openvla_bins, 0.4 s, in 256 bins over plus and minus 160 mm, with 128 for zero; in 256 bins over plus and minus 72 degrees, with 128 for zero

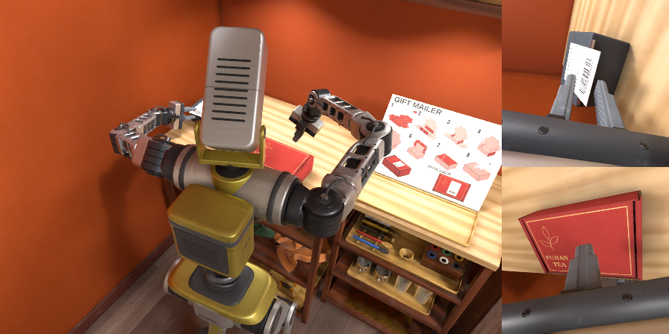R 169 -107 1411, -27 56 78, 78 61 -17, 0. L -256 -237 1670, 62 -20 76, -17 91 39, 25. Base. Camera 1036, -2 -74 -67

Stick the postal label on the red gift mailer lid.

128 128 128 128 128 128 0 136 126 139 128 128 128 59 128 128 128
